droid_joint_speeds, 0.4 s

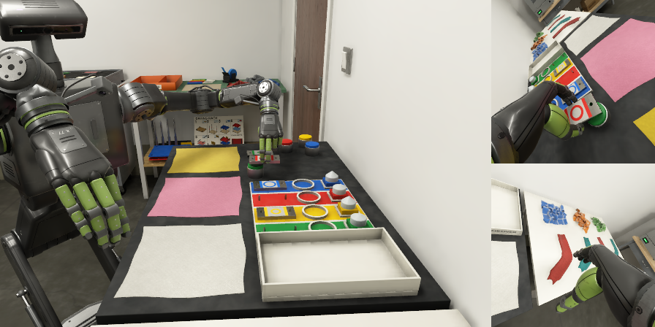R joints 95 41 -66 102 -113 96 -126, 528 -172 230, 0 0 -100, 100 0 0, 96, tips 15 -12 123, 21 106 124, 4 106 125, -13 107 122, -28 104 102. L joints -43 75 56 97 112 -82 -56, 339 486 74, 0 -2 -100, -63 78 -2, 45, tips 14 -16 124, 23 -76 125, 6 -76 125, -10 -43 56, -22 -42 51. Torso joints 347. Base. Camera 978 -369 494, -60 70 -38, 77 64 -2

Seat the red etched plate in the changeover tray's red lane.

[0.00, 0.00, 0.00, 0.00, 0.00, 0.00, 0.00, 0.00, 0.000, 0.000, 0.000, 0.000, 0.000, 0.000, 0.000, 0.000, 0.000, 0.000, 0.000, 0.000, 0.000, 0.000, 0.000, 0.02, 0.33, -0.30, 0.11, 0.08, 0.45, 0.27, 0.69, 0.000, 0.000, 0.000, 0.000, 0.000, 0.000, 0.000, 0.000, 0.000, 0.000, 0.000, 0.000, 0.000, 0.000, 0.000, 0.000, 0.000, 0.000, 0.000]
